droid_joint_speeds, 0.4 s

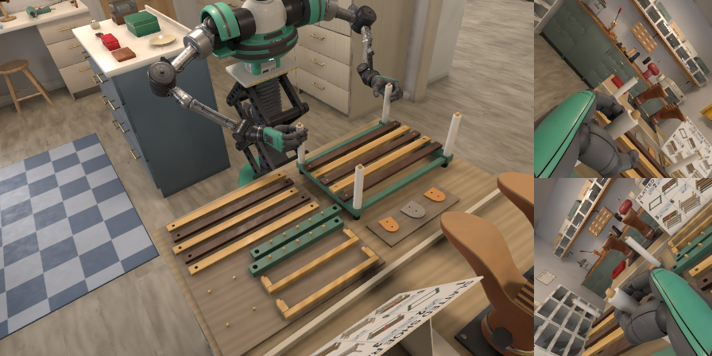R joints 62 73 -91 107 82 29 77, 533 -178 170, 33 94 -1, 94 -33 1, 0, tips 19 46 118, 23 58 122, 5 55 120, -10 42 65, -22 39 60. L joints 27 67 -54 116 120 32 29, 542 186 169, 60 -80 -4, -80 -60 0, 42, tips 15 -18 124, 23 -75 125, 6 -75 125, -9 -40 67, -21 -39 60. Torso joints 246. Base. Camera 1360 -764 839, -68 35 -65, 53 84 -11

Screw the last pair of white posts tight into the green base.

[-0.13, -0.01, 0.09, 0.18, 0.76, 0.16, -0.78, 1.00, 0.000, 0.000, 0.000, 0.000, 0.000, 0.000, 0.000, 0.000, 0.000, 0.000, 0.000, 0.000, 0.000, 0.000, 0.000, 0.00, 0.00, 0.00, 0.00, 0.00, 0.00, 0.00, 0.56, 0.000, 0.000, 0.000, 0.000, 0.000, 0.000, 0.000, 0.000, 0.000, -0.002, 0.001, -0.003, 0.000, 0.000, 0.000, 0.000, 0.000, 0.000, 0.000]
